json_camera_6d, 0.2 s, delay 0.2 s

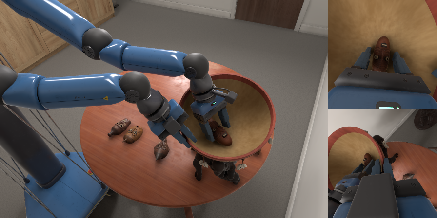R 70 87 643, 62 62 48, -73 68 8, 13. L 170 67 720, 38 81 44, -77 54 -33, 62. Camera 1557, -8 -69 -72
{"right": {"position": [0.070, 0.087, 0.643], "rotation": [0.278, 0.401, -0.873, -0.731, 0.678, 0.079], "gripper": 0.013}, "left": {"position": [0.170, 0.067, 0.720], "rotation": [0.507, 0.216, -0.834, -0.774, 0.541, -0.331], "gripper": 0.062}}

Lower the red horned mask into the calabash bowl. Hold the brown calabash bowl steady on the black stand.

{"right": {"position": [0.071, 0.086, 0.642], "rotation": [0.277, 0.401, -0.873, -0.723, 0.685, 0.085], "gripper": 0.010}, "left": {"position": [0.170, 0.066, 0.720], "rotation": [0.505, 0.217, -0.835, -0.775, 0.539, -0.329], "gripper": 0.052}}
